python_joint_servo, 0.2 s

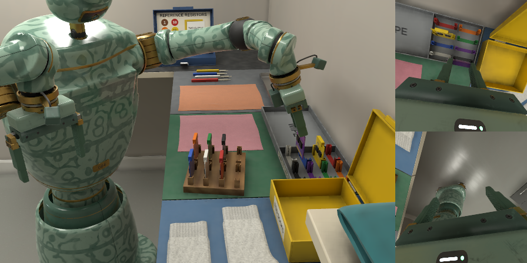R joints 143 62 -100 126 -105 121 -156, 417 -257 185, 0 0 -100, -2 -100 0, 110. L joints 122 32 -94 77 122 -119 127, 668 250 152, 23 25 -94, 69 -72 -2, 39. Torso joints 167. Base. Camera 1088 -557 595, -61 65 -46, 74 68 -2
right.servo_j([2.499, 1.073, -1.741, 2.191, -1.830, 2.111, -2.723])
right.gripper.move(0.110)
left.servo_j([2.124, 0.555, -1.640, 1.340, 2.127, -2.084, 2.217])
left.gripper.move(0.039)
torso.move(0.167)
base.move(0.000, 0.000, 0.000)

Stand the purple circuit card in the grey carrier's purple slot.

right.servo_j([2.498, 1.074, -1.742, 2.190, -1.830, 2.110, -2.724])
left.servo_j([2.054, 0.513, -1.607, 1.200, 2.019, -2.017, 2.093])
left.gripper.move(0.031)
